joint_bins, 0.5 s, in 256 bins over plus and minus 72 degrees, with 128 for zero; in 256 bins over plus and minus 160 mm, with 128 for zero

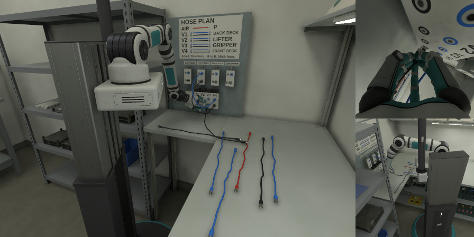R joints -74 74 81 77 -53 11, 429 588 94, 86 19 -47, 49 -54 69, 10, tips 0 -13 147, 12 -4 147, 7 10 147, -8 11 147, -12 -4 147. Torso joints 895. Base. Camera 224 -713 530, 1 93 -37, 100 -2 -2

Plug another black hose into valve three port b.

128 129 127 128 128 127 0 128 128 128 128 128 128 128 128 128 128 127 127 128 128 128 128 128 128 128
